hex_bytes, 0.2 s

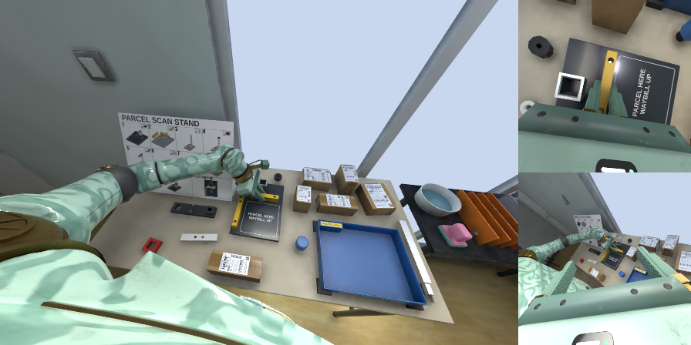R 303 124 122, -64 45 63, 77 32 56, 110. L 11 559 359, 49 87 -10, -17 -1 -98, 15. Base. Head 22 49. Camera 593, 0 76 65, 100 0 0

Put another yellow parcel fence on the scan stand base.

8008008008008008000007E27FF828800800800FFF800800800800800
